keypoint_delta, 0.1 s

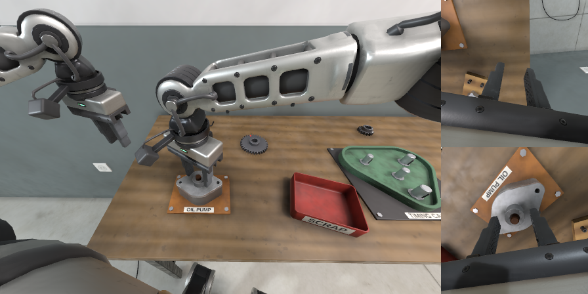R -53 306 217, 0 100 0, -83 0 56, 46. L -253 248 284, 0 100 0, -95 0 32, 32. Base. Head 19 44. Camera 1210, 0 70 72, 100 0 0

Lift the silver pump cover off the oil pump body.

R500512500500500500500500500 L500500500 B500500500
